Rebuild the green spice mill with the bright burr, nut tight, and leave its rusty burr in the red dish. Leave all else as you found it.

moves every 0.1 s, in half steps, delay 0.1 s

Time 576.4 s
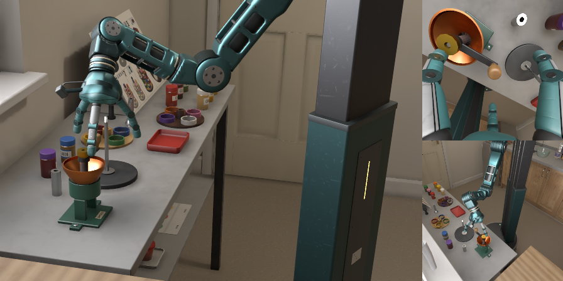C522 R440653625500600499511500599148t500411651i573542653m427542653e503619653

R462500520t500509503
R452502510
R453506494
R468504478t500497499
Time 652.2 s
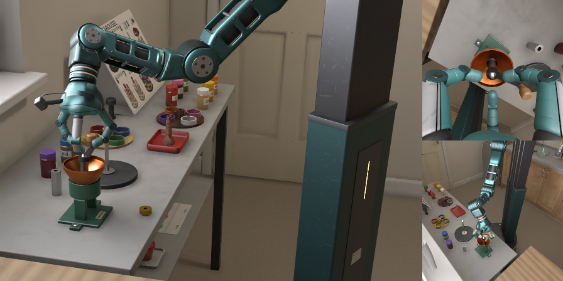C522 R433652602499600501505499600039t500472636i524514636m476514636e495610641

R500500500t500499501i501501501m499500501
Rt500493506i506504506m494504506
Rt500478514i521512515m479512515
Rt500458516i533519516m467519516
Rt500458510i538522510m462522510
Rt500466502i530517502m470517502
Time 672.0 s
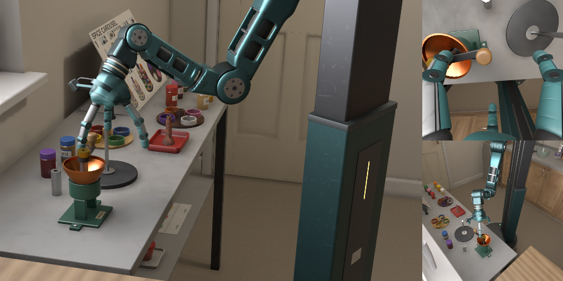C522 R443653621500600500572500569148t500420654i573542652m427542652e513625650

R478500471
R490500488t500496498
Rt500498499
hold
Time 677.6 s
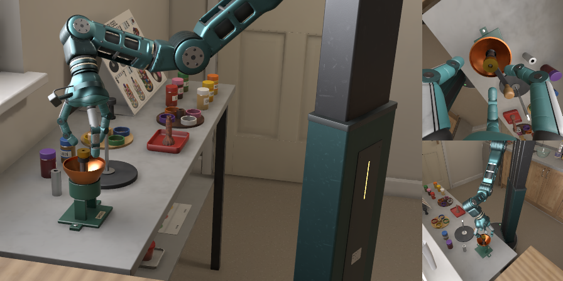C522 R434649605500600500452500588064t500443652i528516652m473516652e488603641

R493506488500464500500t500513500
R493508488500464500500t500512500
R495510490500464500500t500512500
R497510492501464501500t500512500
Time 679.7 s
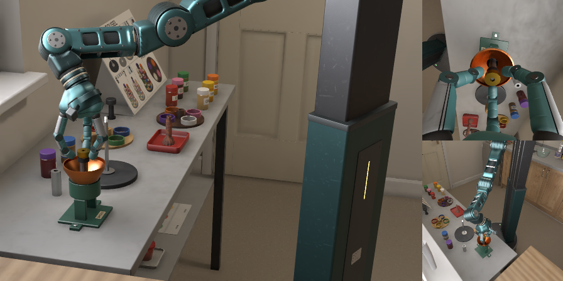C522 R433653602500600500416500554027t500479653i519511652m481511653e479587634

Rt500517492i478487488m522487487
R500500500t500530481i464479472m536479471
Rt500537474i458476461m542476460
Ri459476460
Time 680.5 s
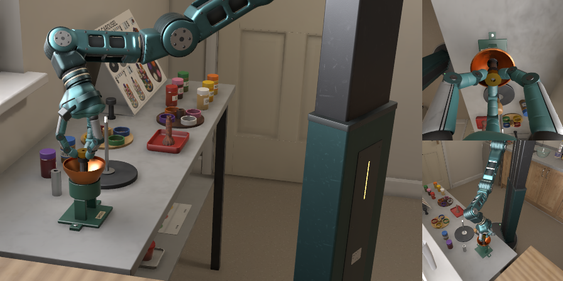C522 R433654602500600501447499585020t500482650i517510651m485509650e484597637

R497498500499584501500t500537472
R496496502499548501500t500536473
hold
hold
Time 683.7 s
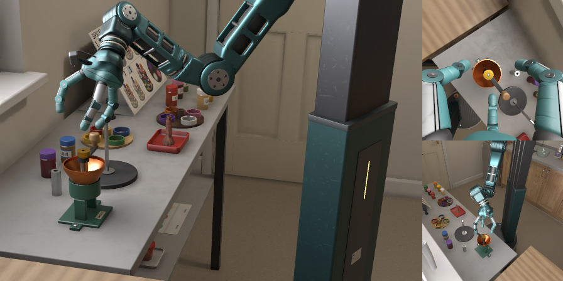C522 R433634602459589480472509596090t500447652i546527652m454526653e505620647

done
